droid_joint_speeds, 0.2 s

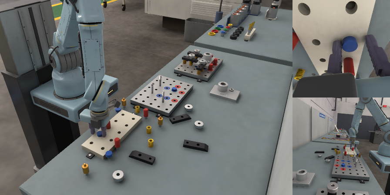R joints 17 33 -11 137 27 14 20, 375 -155 34, 1 0 -100, -98 -18 -1, 37. Torso joints 503. Base. Camera 871 -672 667, -42 72 -56, 86 51 0

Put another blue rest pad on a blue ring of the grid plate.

[0.00, 0.00, 0.00, 0.00, 0.01, 0.00, 0.01, 0.99, 0.000, 0.000, 0.000, 0.00]
